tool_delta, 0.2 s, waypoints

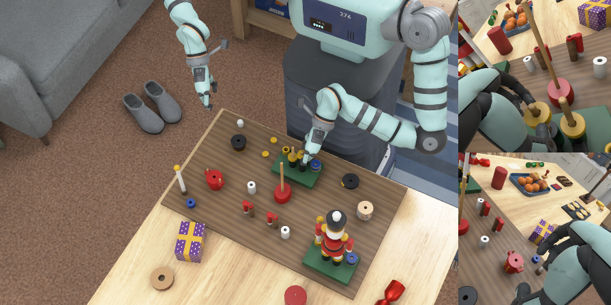R -179 1493 1080, 26 96 -5, -18 -1 -98, 27, tips 13 12 91, 13 66 92, 5 37 63. L 67 1648 972, -36 93 5, 13 0 99, 15, tips 13 -20 91, 15 -57 92, 5 -37 55. Base. Camera 1755, -8 85 52, 100 9 0

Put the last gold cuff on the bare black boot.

R500500500500500500501i500499500m500500500 L489500527500500500496t500499499i500504498m500500500 B500500500
